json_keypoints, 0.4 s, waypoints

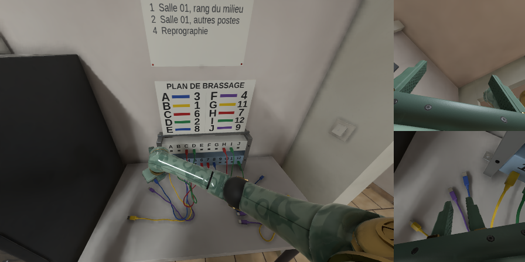R 594 -33 936, 43 15 -89, 34 -94 0, 24. L 219 348 1302, 0 -14 99, -90 -44 -6, 110. Base. Head -25 32. Camera 125 -38 1467, 77 -36 -53, -42 -91 0
{"right": {"points": [542.6, -51.3, 1043.2, 586.5, -12.3, 936.3, 601.4, -53.6, 936.3]}, "left": {"points": [219.2, 365.3, 1182.8, 160.8, 319.9, 1297.5, 277.5, 376.7, 1305.6]}, "base": [0.0, 0.0, 0.000], "head": [-0.437, 0.558]}

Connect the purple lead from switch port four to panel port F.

{"right": {"points": [563.1, -34.7, 944.5, 595.8, 13.8, 837.5, 620.2, -22.7, 837.3]}, "left": {"points": [219.3, 365.8, 1182.6, 160.9, 320.4, 1297.3, 277.6, 377.2, 1305.5]}, "base": [-0.1, 0.0, 0.000]}
